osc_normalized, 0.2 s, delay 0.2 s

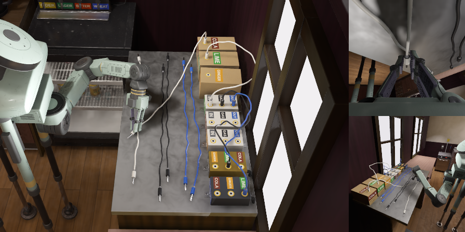R 558 39 29, -9 -52 -85, 80 -55 25, 15. Base. Camera 693 -1164 1433, 2 67 -74, 100 0 3

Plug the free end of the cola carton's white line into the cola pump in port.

[0.030, -0.024, 0.233, -0.037, -0.111, -0.123, 1.00, 0.000, 0.000, 0.000]
